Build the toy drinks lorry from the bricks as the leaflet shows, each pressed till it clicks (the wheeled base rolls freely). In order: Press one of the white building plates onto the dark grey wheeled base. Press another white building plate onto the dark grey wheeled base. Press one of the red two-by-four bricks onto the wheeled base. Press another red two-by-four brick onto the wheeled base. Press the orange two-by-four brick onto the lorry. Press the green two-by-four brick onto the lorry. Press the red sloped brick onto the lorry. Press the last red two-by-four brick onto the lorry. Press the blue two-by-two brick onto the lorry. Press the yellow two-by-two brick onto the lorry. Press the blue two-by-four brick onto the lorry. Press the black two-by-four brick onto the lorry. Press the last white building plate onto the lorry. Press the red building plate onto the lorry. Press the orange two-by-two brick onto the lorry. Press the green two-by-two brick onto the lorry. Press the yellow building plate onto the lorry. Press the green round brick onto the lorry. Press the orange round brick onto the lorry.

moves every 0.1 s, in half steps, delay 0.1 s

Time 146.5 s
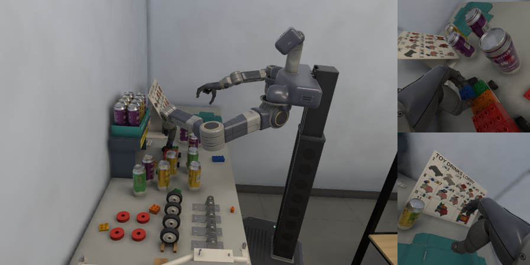C524 R516631665464593510410463524073t515502624i524591625m507591626r490541566l478539559e624591697 L472664573485599501491500400025t515474624i523433625m506434625r490457556l478458551e520609485

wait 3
L500498498
hold
Lt501464485
hold
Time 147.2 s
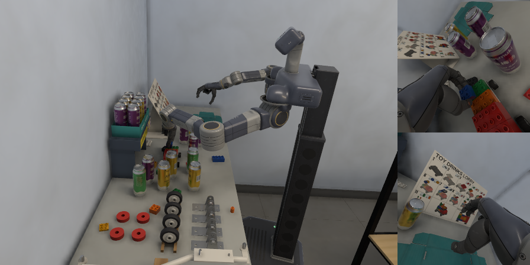C524 R516631665464593510410463524073t515502624i524591625m507591626r490541566l478539559e624591697 L471664573485599501491500400025t515474624i523433625m506434625r490457556l478458551e520609485

hold
L502498498502498500500
L502500500502494500500
L502500500500494500500
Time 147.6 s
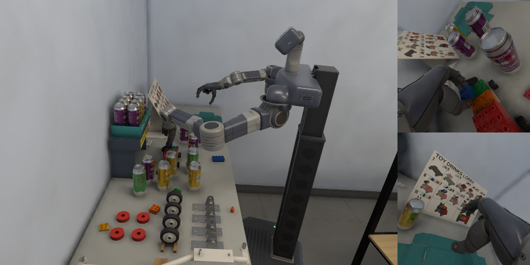C524 R516631665464593510410463524073t515502624i524591625m507591626r490541566l478539559e624591697 L471664573486599502492501400025t514474624i523433625m506434625r490457556l478458551e520610485

hold
L502502500
L502504500
L502504500
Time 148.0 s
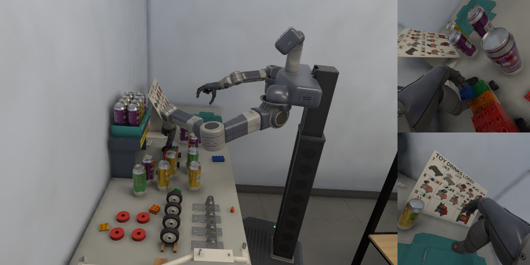C524 R516631665464593510410463524073t515502624i524591625m507591626r490541566l478539559e624591697 L471665573486599501494500400025t514474624i523433625m506434625r490457556l478458551e520610485

L504502500
L504502498
L502500496
hold
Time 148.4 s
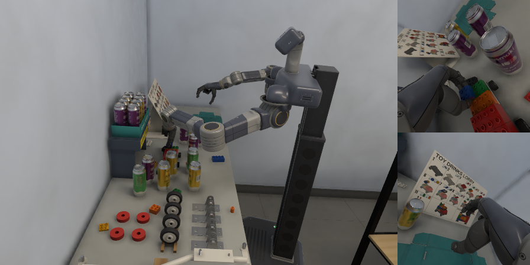C524 R516631665464593510410463524073t515502624i524591625m507591626r490541566l478539559e624591697 L472665573485599501494500400025t513474624i523433625m506434625r490457556l478458551e520610485

L500500500
hold
L502502500t504465485
L502504498
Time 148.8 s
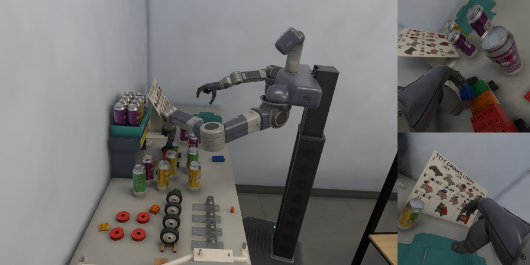C524 R516631665464593510410463524073t515502624i524591625m507591626r490541566l478539559e624591697 L472665573486599501494500400025t514474624i523433625m506434625r490457556l478458551e520610485

L504508496e498498502
L503512494498500498500
L505514491
L505518493
